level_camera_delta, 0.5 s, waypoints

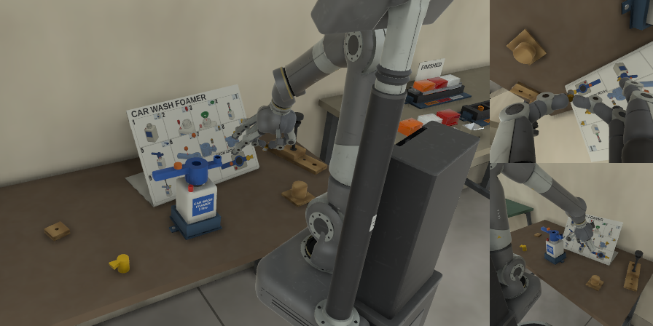R 112 728 1317, -13 91 39, -99 -11 -6, 6, tips 0 -17 158, 30 95 177, 0 12 160, -30 95 176. Base. Camera 911, 3 52 86, 100 -6 0

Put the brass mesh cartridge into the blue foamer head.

R396440405461513494494t500508495i500500500m500487493r500500500 B500500500
